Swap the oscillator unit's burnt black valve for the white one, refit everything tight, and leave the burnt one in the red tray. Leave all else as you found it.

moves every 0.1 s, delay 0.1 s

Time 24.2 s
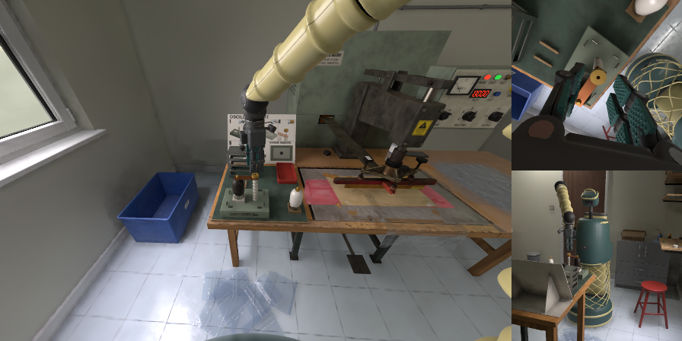C535 R493587382499600501526501403043e549470294 E503534

R499500500
hold
R500502500
R500507500
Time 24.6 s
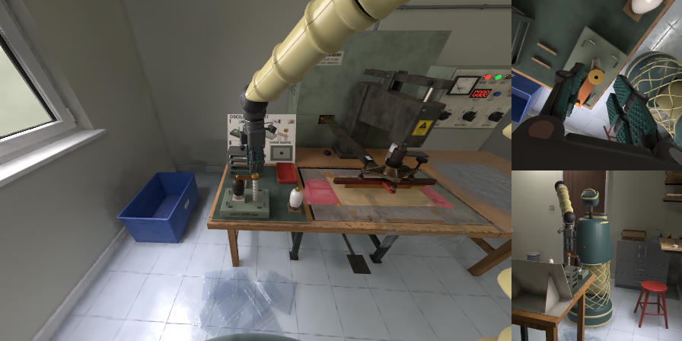C535 R493587382500600500525500403043e549470294 E503534

R500514500
R499520500
R499519500500499500494
R500515500
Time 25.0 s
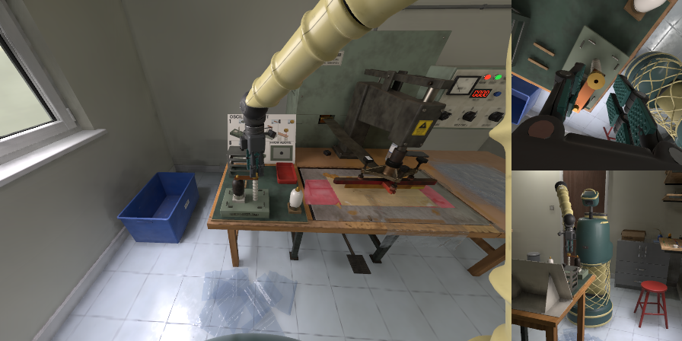C535 R493593382500600500525500403043e547471296 E503534

R501509499
hold
hold
R500500500
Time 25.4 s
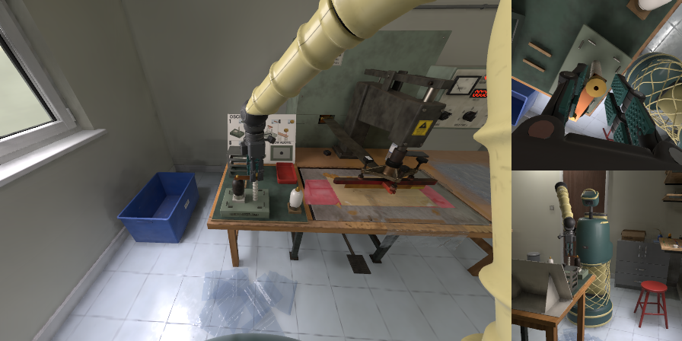C535 R494597382500600500525500403037e546472298 E503534

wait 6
R500499501
hold
R500500500
hold
R500500500500500500475
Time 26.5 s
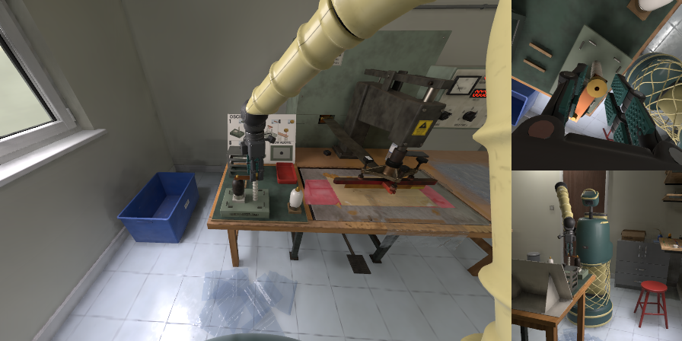C535 R494597382500600500525500403037e546472298 E503534

hold
hold
hold
R500500499500497500500
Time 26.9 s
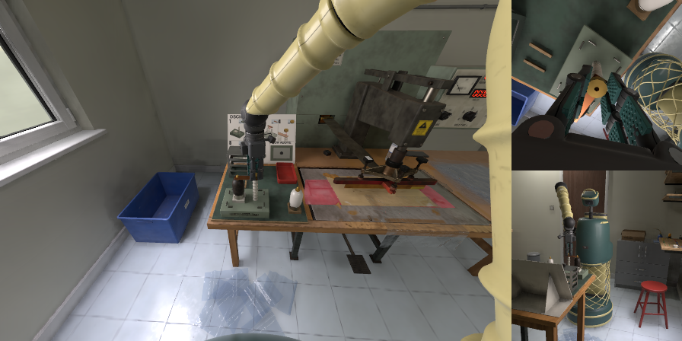C535 R494597382500600500525500403024e546472298 E503534

R500500499500477500500e522506509
R499500499500455500500
R500500499499444501500
R499500500499442501500e547521523
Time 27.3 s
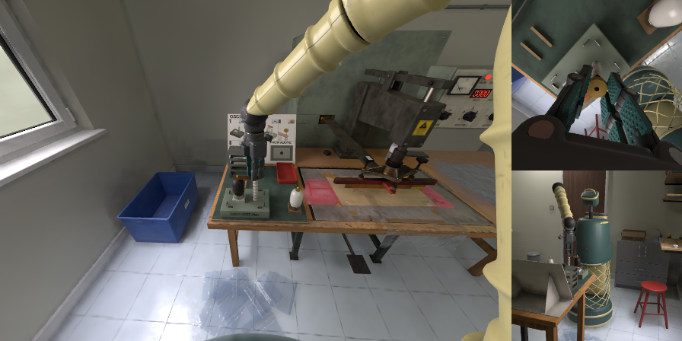C535 R494597382501600500556500417024e554474301 E503534

R499501500499442501500
R499501500498443501500e541526523
R499501500498443500500e539528523
R499501500499442500500
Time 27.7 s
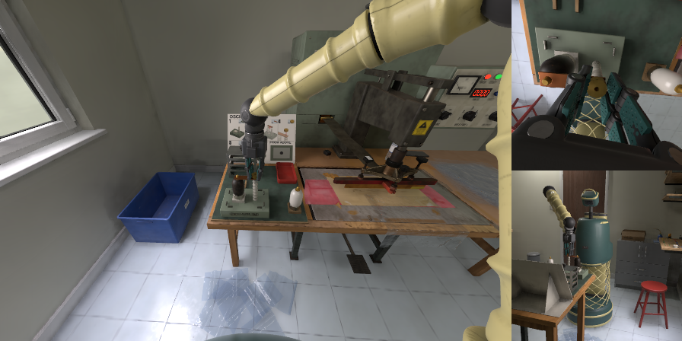C535 R494597382500600501597500478024e571483310 E503534

R499501500499442501500e532528520
R499501500499443501500
R499501500499443501500e527530518
R499501500499442501500
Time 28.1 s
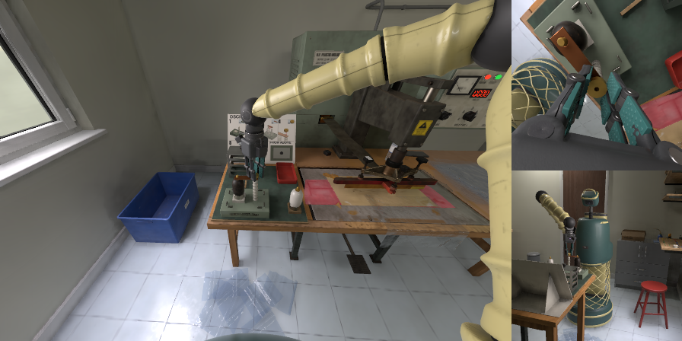C535 R494597382501600500574499567024e584494318 E503534

R499501500499442501500e522530517
R498501500499443500500e520530516
R498501500499444500500
R498501500499444501500e515527513
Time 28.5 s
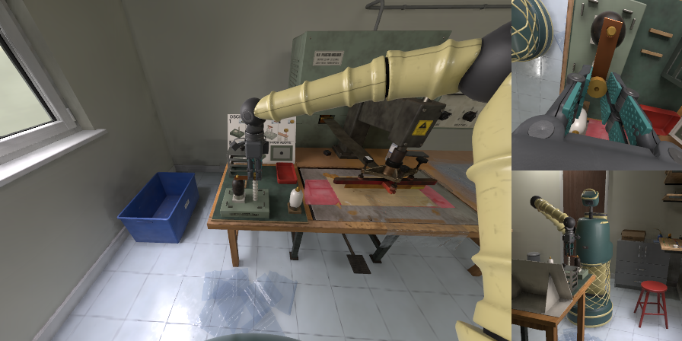C535 R494597382501600501498499600024e594506325 E503534

R498501500499445501500
R498501500498445500500e511526512
R498501500498445500500
R498501500499445501500e509525511
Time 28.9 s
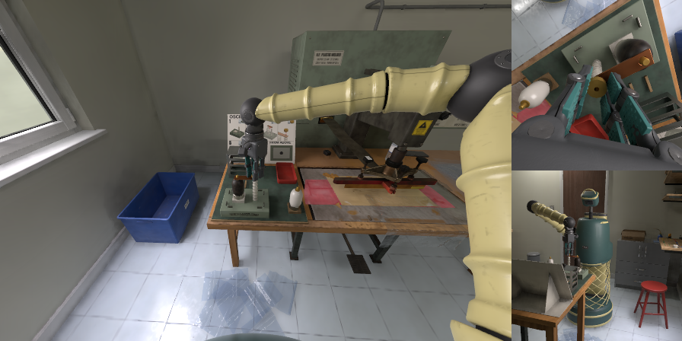C535 R494597382501600501425500566024e599516330 E503534

R498502500499445501500
R498502500499446501500e507523509
R498502500499460500500
R498502500499481500500
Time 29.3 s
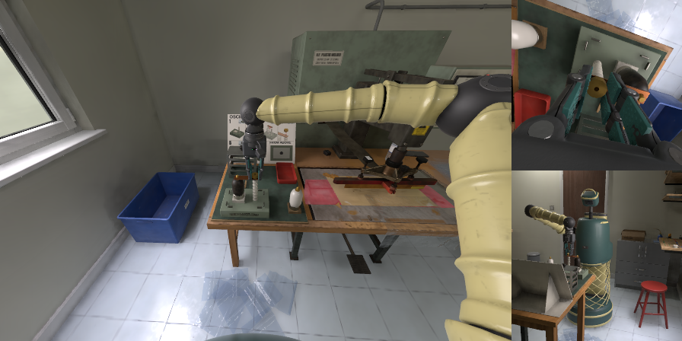C535 R494597382500600501400500501024e602525333 E503534

hold
hold
R499500500500500500500
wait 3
R500500500
hold
hold
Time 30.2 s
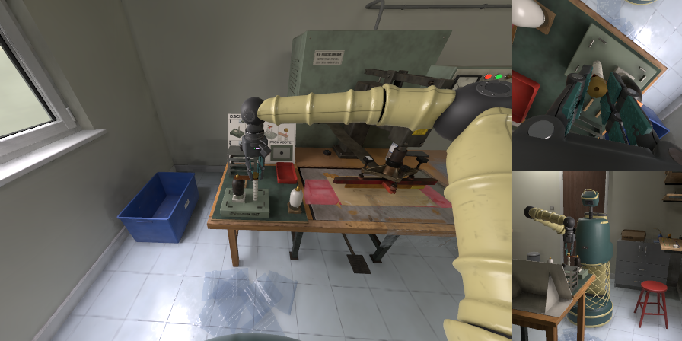C535 R494596382500600500403500475024e603527334 E503534

hold
R499500500500500500515
R499500500500500500511
hold
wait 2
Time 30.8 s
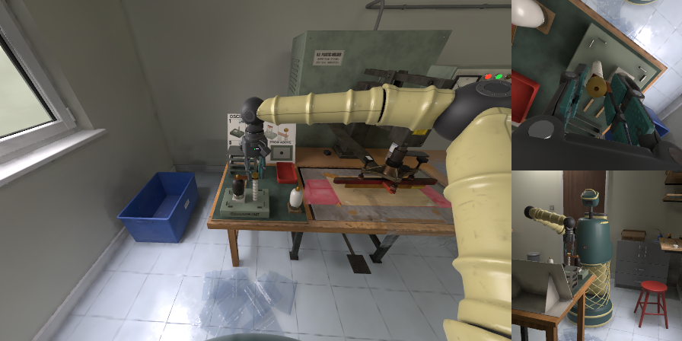C535 R494596382500600500403500475035e603527334 E503534

R499500500500515500500
R499501500500536500500e496488495
R498501499500549500500
R499500499501553500500e493481492
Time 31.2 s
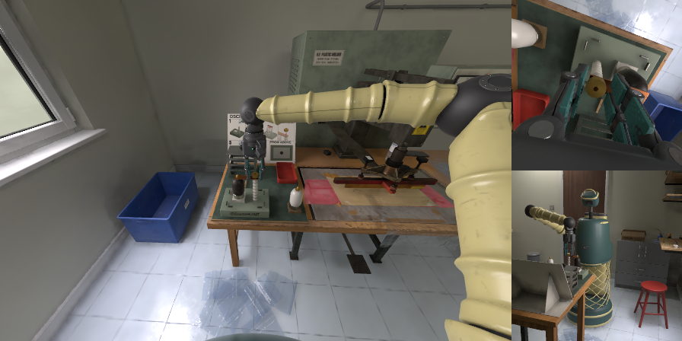C535 R494597382500600500400500500035e602524333 E503534

R500499500501554500500
R500500500500554500500e492479491
R500499500500554500500
R500499500500554500500e489477489
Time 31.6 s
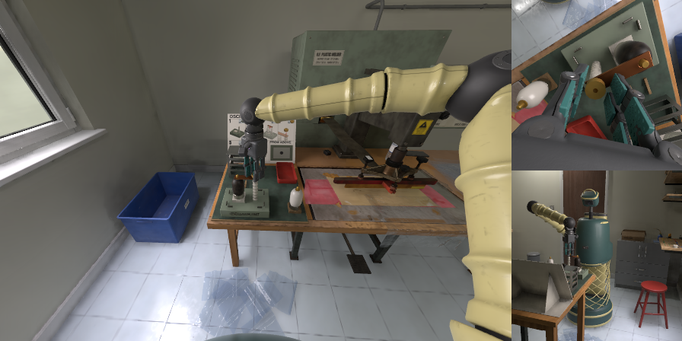C535 R493597382500600500439500579035e598515329 E503534

R500499499501555500500e488477489
R500500500501556500500
R500499500500556500500e483475487
R500499500500556500500
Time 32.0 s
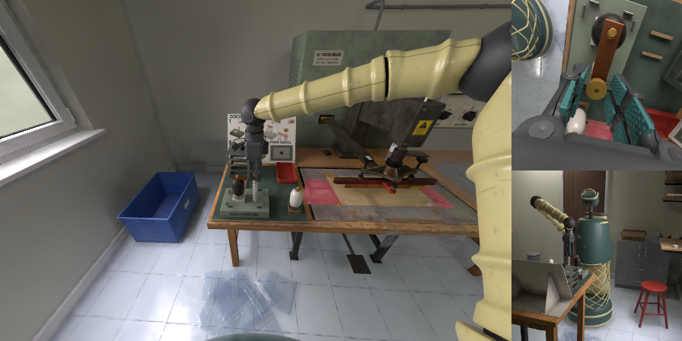C535 R493597382500600500517500598035e593505324 E503534

R500500500500557499500e479474485
R500499499500557499500
R500499500500557500500e475474483
R500499500501556500500
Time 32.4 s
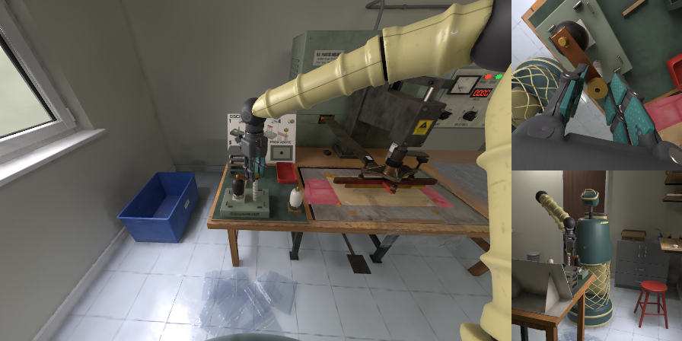C535 R493597382500600500586500551035e583493318 E503534

R500499500501556500500e470475481
R499499499500557500500
R500499500500557500500e464478481
R500499500500557499500
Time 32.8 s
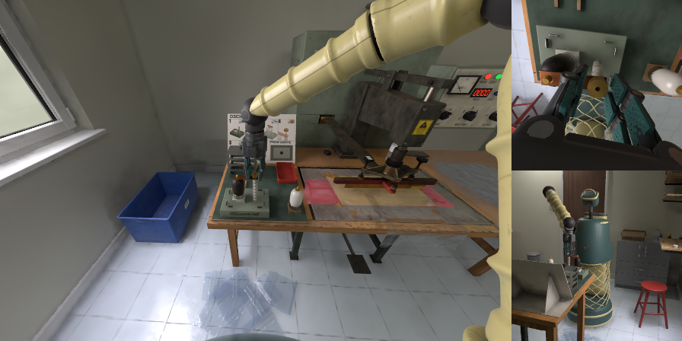C535 R493597382500600500595500469035e570482309 E503534

R500499500500556499500e460481480
R500499500501556500500
R501499500501550500484
R500499499500528500500e478494490
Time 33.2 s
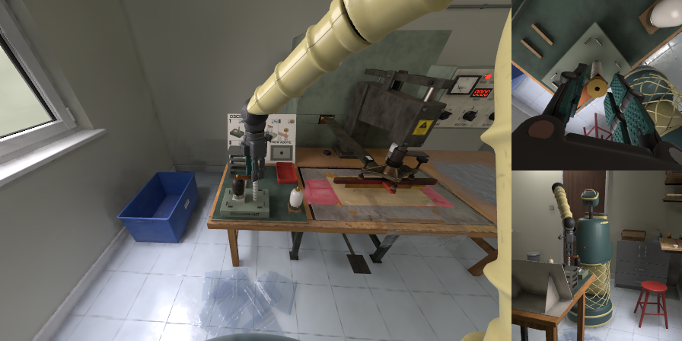C535 R494597382500600500540500408035e552474301 E503534

R499500500500508500500
hold
R500500500500492500500
R500500499500471500492e524507511
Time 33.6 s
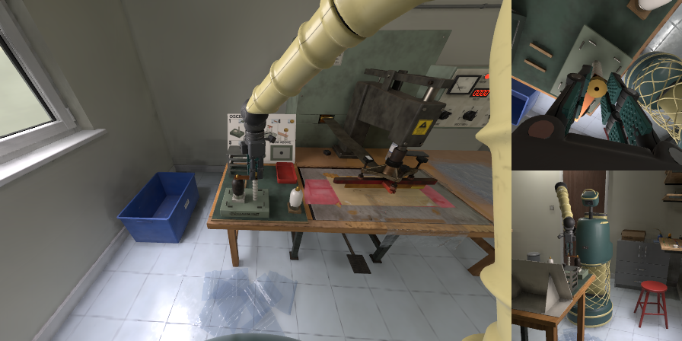C535 R494597382500600500526500403024e547472298 E503534

R500500499500452500500
R500500500499444500500e545518522
R499500500499442500500
R499500500499442501500e544524523
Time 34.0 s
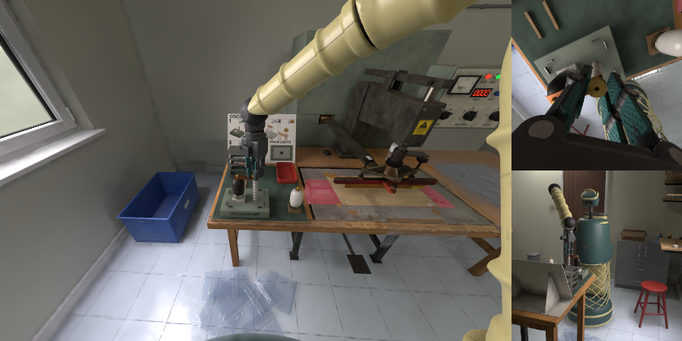C535 R494596382501600501582500442024e560476304 E503534

R500500500499442501500
R500500500499443500500e538527522
R500500500499443500500
R500500500498443500500e532529521
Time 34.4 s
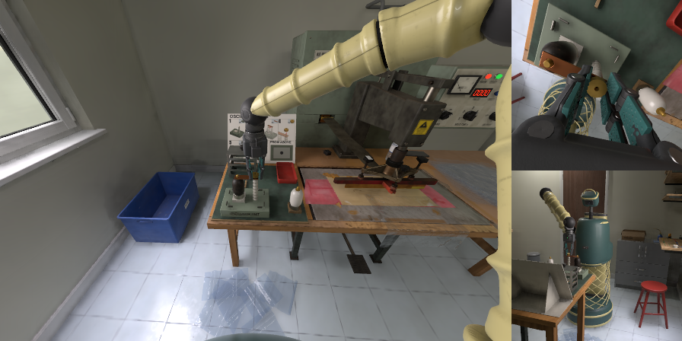C535 R494596382501600501597499524024e576486312 E503534

R500500500499443500500
R500500500499443501500e526529517
R500500500499443501500
R500500500499443501500e522529516
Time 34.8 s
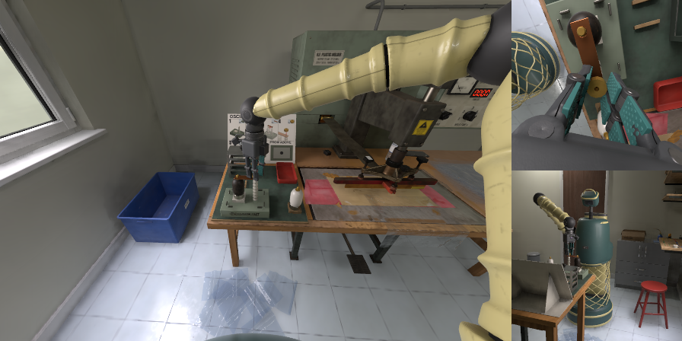C535 R494596382501600500545499589024e588498320 E503534

R500500500499443501500
R500500500499444500500e517528514
R500500500499446500500
R500500500499446500500e513526512
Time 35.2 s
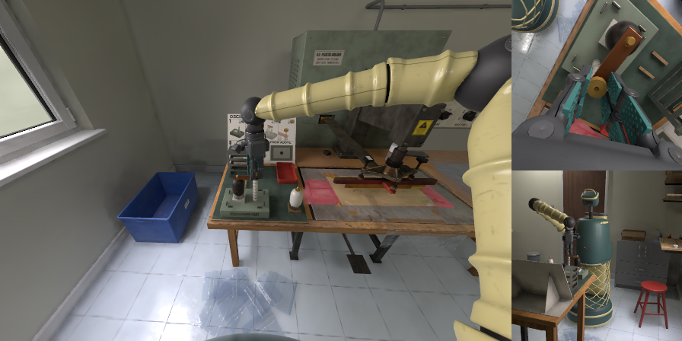C535 R494596382501600501463499593024e596509326 E503534

R500500500499446500500
R500500500499446500500e509523510
R500500500499446500500
R500500500499446500500e507522509
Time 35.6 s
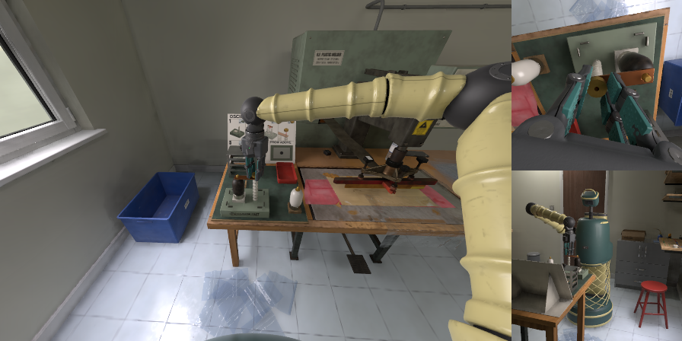C535 R494596382500600501411500546024e601519331 E503534

R500500500499447500500
R500499500499464500500e504514506
R500500500499486500500
R500500500500497500500
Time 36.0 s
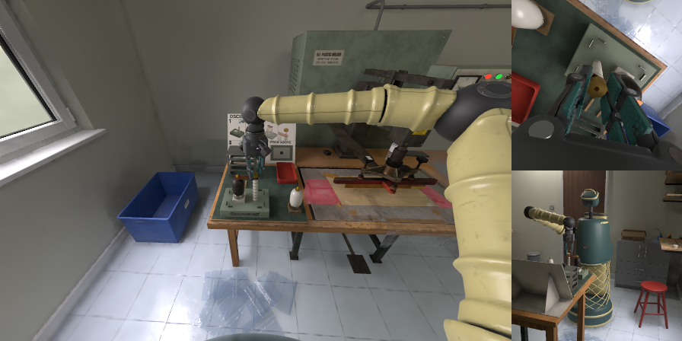C535 R494596382500600500403500476024e604527334 E503534

hold
R500500500500500500515
R500500500500501500510
hold
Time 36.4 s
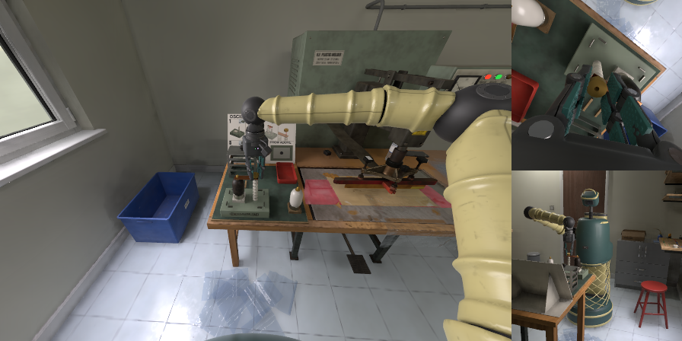C535 R494596382500600500403500474032e604528334 E503534

hold
R499499499500501500500
R499500499500518500500
R499500500500540499500e495486495
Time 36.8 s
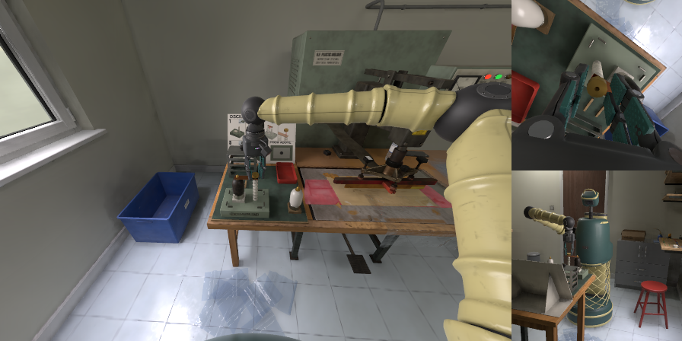C535 R494596382499600500402499479034e604527334 E503534

R499499500500551499500
R500500500500554500500e493480491
R501499500501555500500
R500500499501554500500e491479491
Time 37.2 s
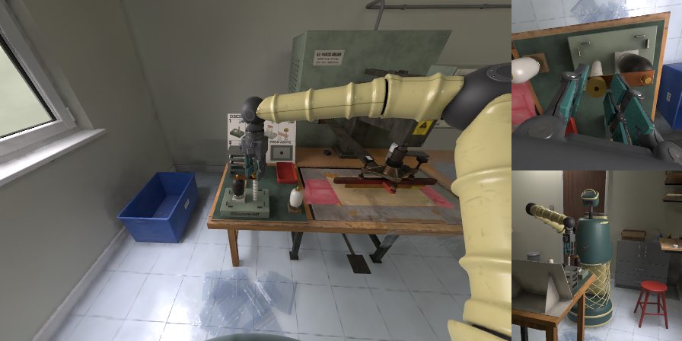C535 R494596382500600500410500543034e601520331 E503534

R499499499500554500500
R500500500500554500500e488478491
R500499500501555499500
R499500500500556500500e485476488
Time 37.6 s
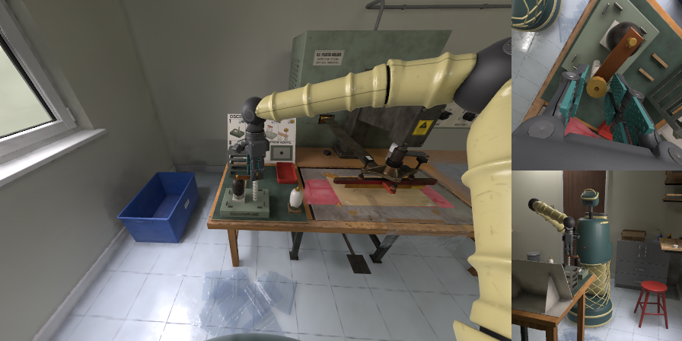C535 R494597382500600500479500598034e597510327 E503534

R499500500500556500500e484477488
R501500500500556500500e482476486
R500499499501557499500e479474485
R499499499501557499500
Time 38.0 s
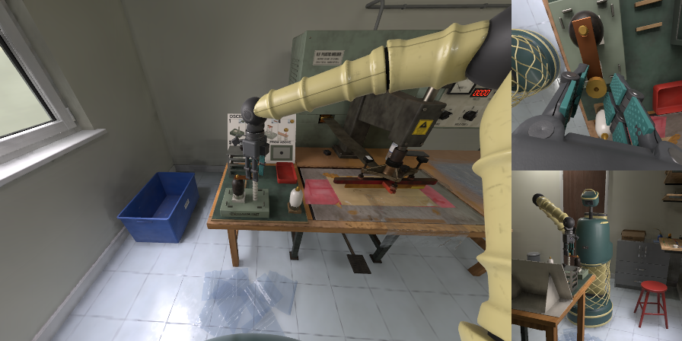C535 R494596382500600500560500580034e589499321 E503534

R499499500500557500500
R500499500500557500500e472474483
R500499500501556500500
R500500500501556500500e467476481
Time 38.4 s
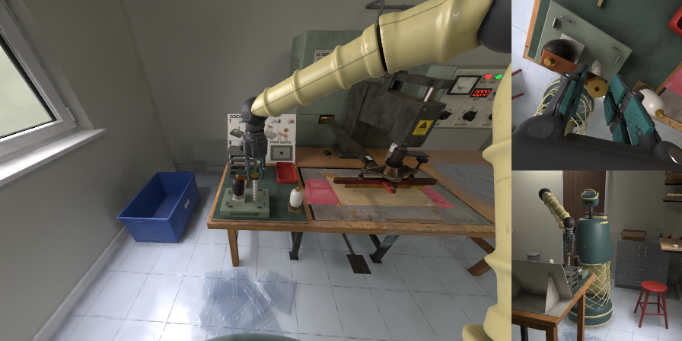C535 R494597382500600500600500507034e578488314 E503534

R499500500500557500500
R500499500500557500500e462480480
R500499500500557499500
R500499499500556500500e457483480
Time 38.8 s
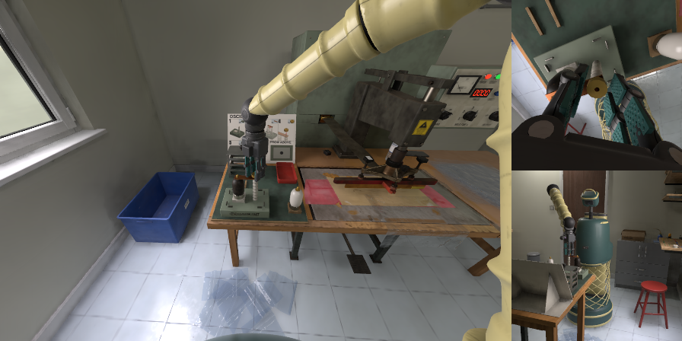C535 R494597382500600500570500429034e562478305 E503534

R499499500501545500485
R500500500501524500500e482495492
hold
R500500500500500500500
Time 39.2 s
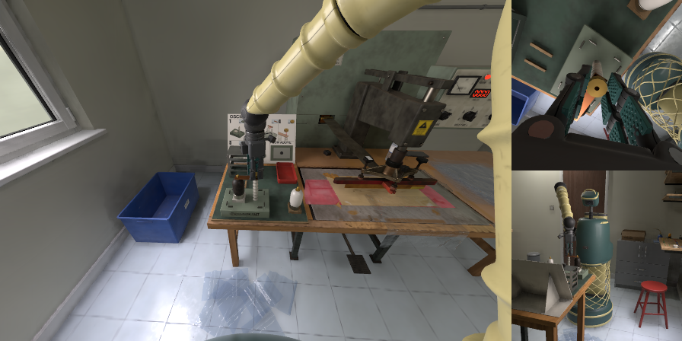C535 R494597382500600500524500403025e548472298 E503534

hold
hold
R500500500500488500490
R500500499499466500500
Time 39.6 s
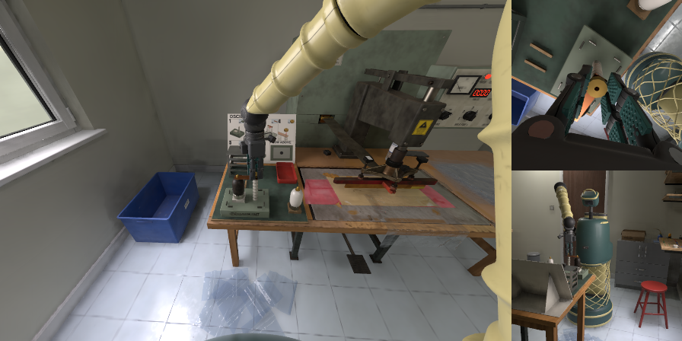C535 R494597382500600500527500404025e548472298 E503534

R500500499499450500500e541515519
R500500500499444500500
R500500500499443501500e545522523
R500500500499442501500
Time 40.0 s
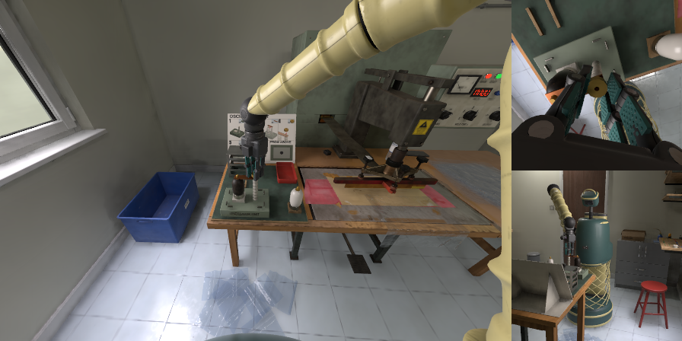C535 R494596382501600501578500437024e561477304 E503534

R500500500498442500500e539526523
R500500500499443500500
R500500500499444500500e533529520
R500500500499443500500
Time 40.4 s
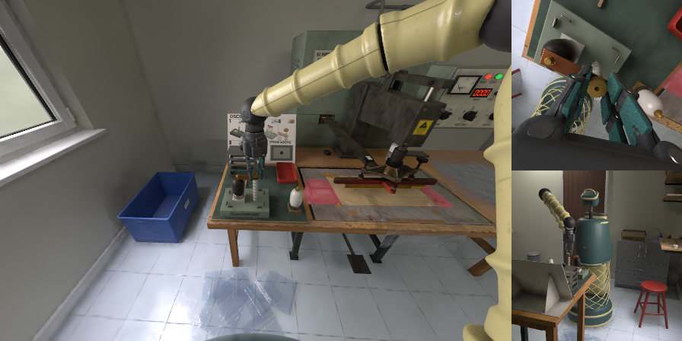C535 R494596382501600500596499529024e578487313 E503534

R500500500499443501500e527529519
R499500500499443501500
R499500500499443501500e522529516
R499500500499443500500
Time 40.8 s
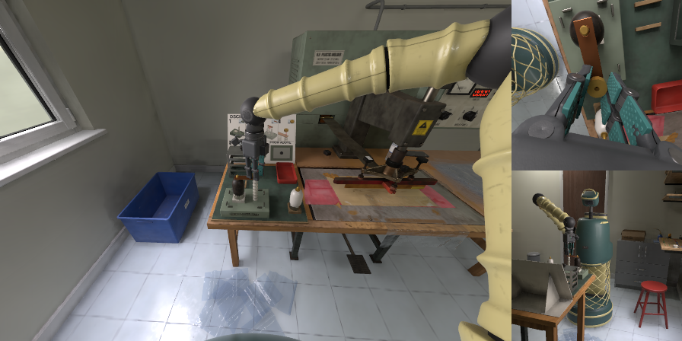C535 R494596382501600501541499591024e589499321 E503534

R500500500499444501500e518528514
R499500500499445501500e517528514
R499500500499446501500
R499500500499446500500e512525511
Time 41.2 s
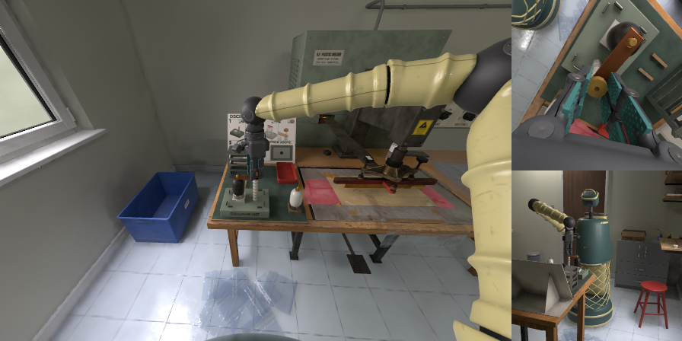C535 R494596382500600501459499591024e597510327 E503534

R499500500499446500500
R499500500499446500500e509523510
R499500500499446500500
R499500500499445500500e508522509
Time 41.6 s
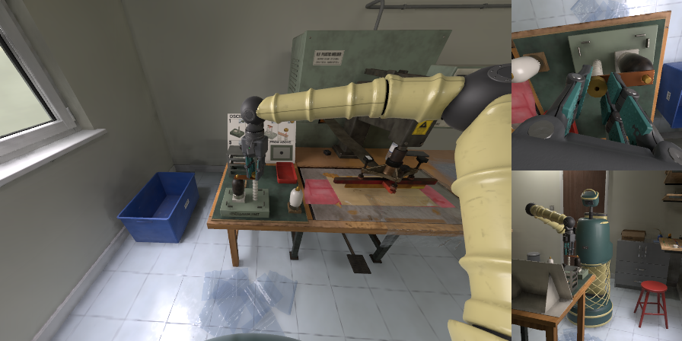C535 R494596382500600501406500533024e601520331 E503534

R500500499499449500500
R500500499499469500500
R500500499499489500500
hold
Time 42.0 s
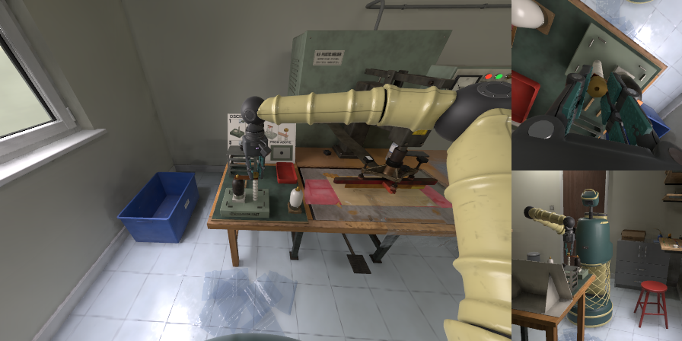C535 R494596382500600501403500476024e604527334 E503534

hold
R500500499500500500515
R500500499500500500510
hold
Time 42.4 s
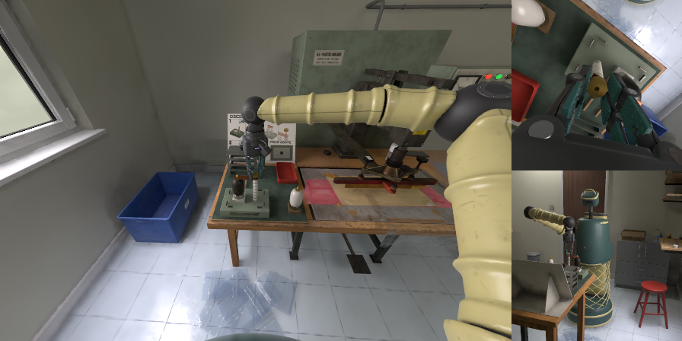C535 R494596382500600501403500474031e604527334 E503534

R499500500
R499500500500504500500e500502501
R499500500500523500500e498495498
R500500500500543500500
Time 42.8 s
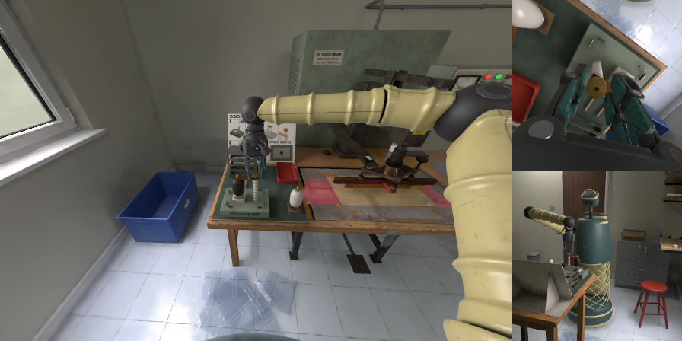C535 R494596382500600500402500481034e604528334 E503534

R500499499500552500500e493480493
R499499499500554500500
R500500500500554500500e492480492
R500500500500554500500
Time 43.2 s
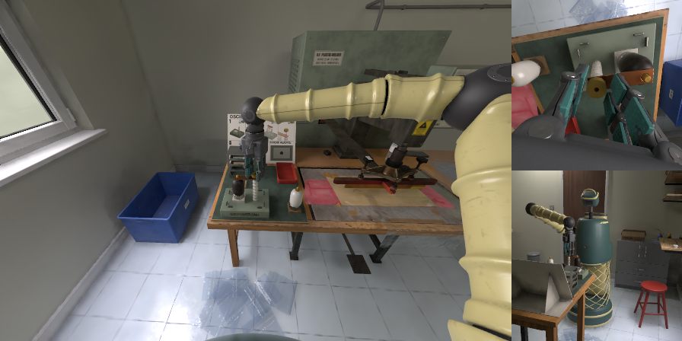C535 R494596382500600500417500555034e601520331 E503534

R500500500500554499500e490479490
R500499500501554499500
R499499500501555500500e487477489
R499499499500556500500
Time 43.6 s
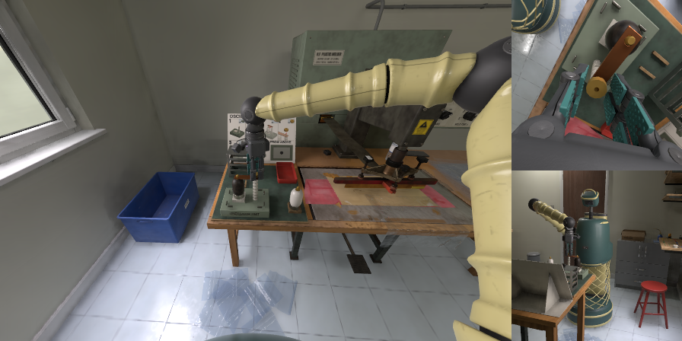C535 R494596382500600500473500596034e596510327 E503534

R500500500500557500500e484475488
R500499500501557500500
R500499500501557500500e479474485
R500499500500557500500
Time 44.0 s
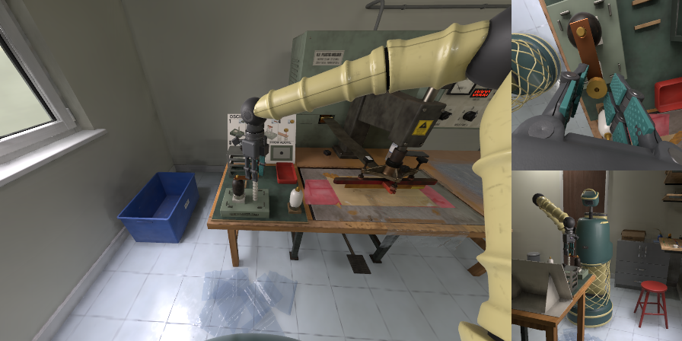C535 R494597382500600500563500577034e589499321 E503534

R500500500500556500500e474475484
R499499500500556499500
R499499499500557499500e469475482
R500499500501557500500
